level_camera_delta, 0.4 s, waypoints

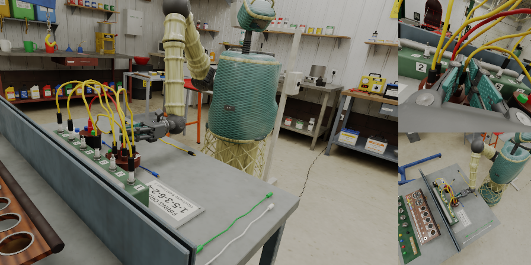R -220 334 826, -67 -1 -74, -74 -1 67, 12. Base. Camera 467, 4 34 94, 99 -11 0

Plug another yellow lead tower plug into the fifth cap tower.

R502501502499500500488 B500500500
